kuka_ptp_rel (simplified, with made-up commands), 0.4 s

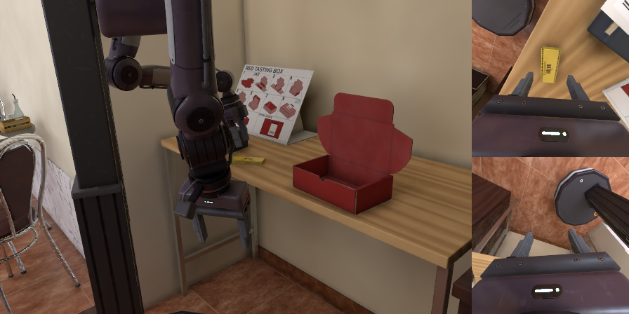R joints 16 95 -105 118 7 -10 31, 117 -360 98, 15 22 -96, -82 57 0, 72. L joints -21 -6 26 104 -51 -67 -11, 341 266 79, 21 -15 -97, 57 82 0, 69. Torso joints 932. Base. Camera -18 -991 481, 24 91 -33, 96 -27 -6

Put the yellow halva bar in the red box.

R: PTP_REL {A1 0.00, A2 0.00, A3 0.00, A4 0.07, A5 0.01, A6 -0.08, A7 -0.01}
L: PTP_REL {A1 0.02, A2 4.61, A3 -6.09, A4 -6.04, A5 8.83, A6 5.10, A7 -2.24}
